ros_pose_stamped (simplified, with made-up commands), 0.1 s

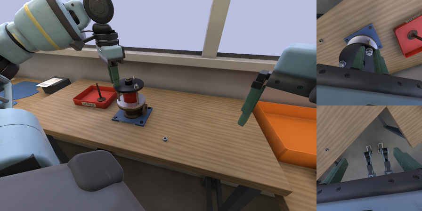R 432 17 207, 0 0 -100, 0 -100 0, 110. L 385 468 163, 0 0 -100, 18 98 0, 22. Camera 202 63 357, 57 58 -58, 71 -70 0
right_pose: {position: {x: 0.4317, y: 0.0172, z: 0.2068}, orientation: {x: 1.000, y: 0.000, z: 0.000, w: 0.000}}
right_gripper: {position: 0.1100}
left_pose: {position: {x: 0.3852, y: 0.4684, z: 0.1630}, orientation: {x: -0.090, y: -0.996, z: -0.001, w: 0.001}}
left_gripper: {position: 0.0224}

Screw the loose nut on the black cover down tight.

right_pose: {position: {x: 0.4318, y: 0.0171, z: 0.2068}, orientation: {x: 1.000, y: 0.000, z: 0.000, w: 0.000}}
left_pose: {position: {x: 0.3853, y: 0.4685, z: 0.1632}, orientation: {x: -0.092, y: -0.996, z: -0.002, w: 0.001}}
